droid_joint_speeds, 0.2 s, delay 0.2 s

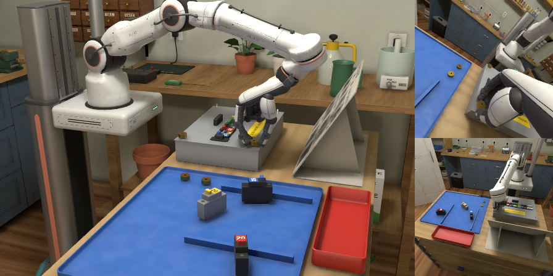R joints 12 59 47 -61 143 117, 638 -165 97, 0 0 -100, -99 10 0, 21, tips 22 45 177, 34 87 178, 9 87 178, -14 57 94, -31 55 84. Torso joints 578. Base. Camera 952 -1417 599, -32 88 -36, 94 34 -2

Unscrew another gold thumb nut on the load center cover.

[-0.02, -0.01, 0.03, -0.03, -0.04, -0.05, 0.97, 0.004, 0.043, -0.016, -0.005, -0.009, -0.007, 0.000, -0.014, -0.011, 0.000, -0.001, -0.020, 0.003, 0.004, -0.019, 0.000, 0.000, 0.000, 0.00]
